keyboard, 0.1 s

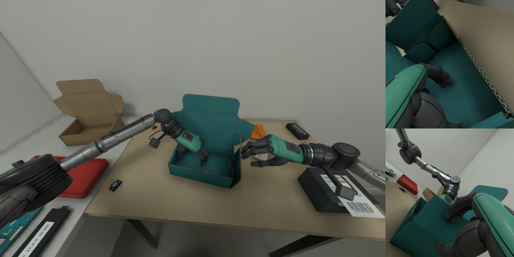R 181 348 266, -68 70 23, -68 -72 14, 40, tips 15 19 124, 24 74 125, 6 75 125, -10 40 66, -22 39 59. L -13 437 334, 2 100 2, -97 1 26, 72, tips 16 -4 124, 24 -90 125, 6 -92 125, -10 -40 66, -22 -39 60. Base. Head 7 29. Camera 454, -1 63 78, 100 2 0

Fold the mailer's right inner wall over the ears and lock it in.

R> a9 f2 w3 i1 j1 L> x15 middle 0 1 0
